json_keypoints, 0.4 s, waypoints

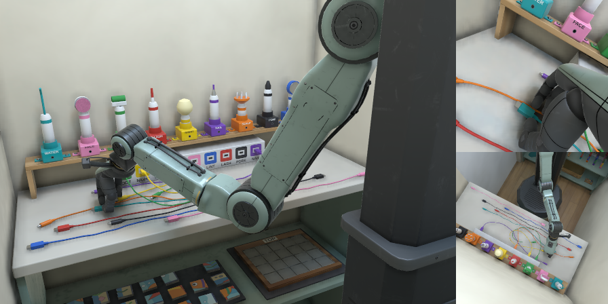R 593 398 3, -1 19 -98, 100 8 0, 10, tips 23 36 128, 24 77 131, 8 53 90, -13 48 80. Base. Camera -456 454 533, 87 -36 -35, -38 -92 -2
{"arm": {"points": [595.0, 375.3, 121.2, 578.5, 396.4, 3.3, 608.2, 398.8, 3.4], "thumb": [22.6, 35.9, 128.3], "index": [23.6, 77.1, 130.7], "middle": [7.8, 52.6, 89.5], "ring": [-13.3, 48.4, 79.8]}, "base": [0.0, 0.0, 0.000]}

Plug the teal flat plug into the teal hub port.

{"arm": {"points": [597.0, 375.6, 111.1, 580.1, 396.6, -6.8, 610.0, 399.1, -6.8], "thumb": [22.2, 34.9, 128.4], "index": [23.2, 77.2, 130.1], "middle": [8.5, 52.7, 88.8], "ring": [-13.3, 48.4, 80.1]}, "base": [0.1, 0.0, 0.000]}
